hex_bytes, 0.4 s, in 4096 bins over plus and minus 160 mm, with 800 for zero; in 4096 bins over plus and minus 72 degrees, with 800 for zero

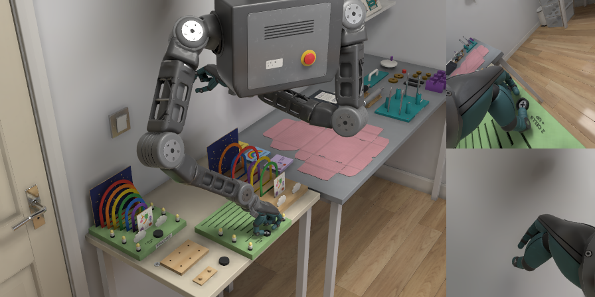R -119 841 1910, -74 61 27, -44 -75 49, 11, tips 15 29 124, 15 65 126, 6 44 74, -10 40 66. L 116 1217 1535, -1 100 0, -84 -1 -54, 18, tips 17 -23 107, 17 -70 108, 6 -42 70, -10 -42 62. Base. Camera 1244, -1 50 87, 100 3 0

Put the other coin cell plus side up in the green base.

800800800800800800E228008008008008008008008008008008008007FD7FE709800800800D287FC7F37F97FD8067F48007F881080080C80F800800800
